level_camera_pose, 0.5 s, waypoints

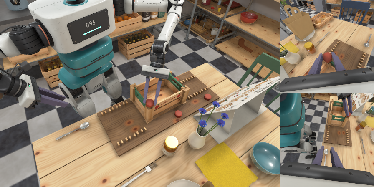R -325 560 422, 49 82 30, 52 0 -86, 27. L 54 627 473, -17 71 -69, -97 0 24, 40. Base. Camera 801, 1 77 64, 100 -1 0
R419640355549582530552500414027 L513657368483571431403500524040 B500500500

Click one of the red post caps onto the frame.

L514658368483571431403500524030
